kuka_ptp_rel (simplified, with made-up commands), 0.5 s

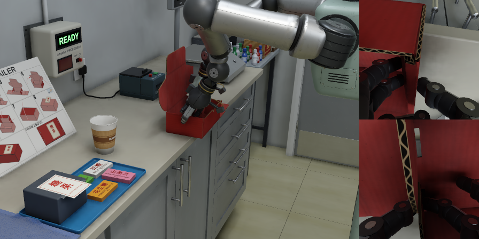R joints 95 26 -116 92 -61 -7 64, 596 -133 925, 22 2 -98, -4 100 1, 0, tips 0 -5 144, 23 53 146, 0 9 142, -23 37 147. L joints 105 19 -125 115 -57 -29 96, 550 84 963, 50 -1 -86, -7 100 -6, 12, tips 0 4 141, 23 -28 150, 0 -25 149, -23 22 97. Torso joints 808. Base. Camera -88 1514 1598, 39 -84 -37, -90 -43 2

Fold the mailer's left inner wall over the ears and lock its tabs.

R: PTP_REL {A1 0.01, A2 0.06, A3 0.00, A4 0.10, A5 0.01, A6 -0.04, A7 0.02}
L: PTP_REL {A1 -1.03, A2 6.20, A3 -0.03, A4 2.46, A5 7.47, A6 -2.22, A7 -5.17}
L: GRIP(0.0)
